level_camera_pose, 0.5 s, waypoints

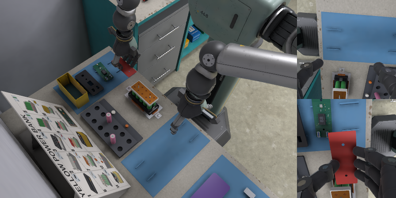R -44 867 689, -1 100 0, 72 1 69, 24, tips 0 -21 145, 23 20 147, 0 20 146, -23 20 147. L 174 811 413, 0 100 0, -73 1 -69, 86, tips 0 56 145, 23 -100 132, 0 -48 146, -23 -103 129. Base. Camera 968, 5 85 52, 100 -6 0
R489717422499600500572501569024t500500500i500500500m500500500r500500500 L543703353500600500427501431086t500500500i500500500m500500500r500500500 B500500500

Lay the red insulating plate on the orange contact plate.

R500712408500600500572500569020t500503500i500499500m500499500r500499500 L543703353500600500427501431074t500495500i500499498m500507500r500502502
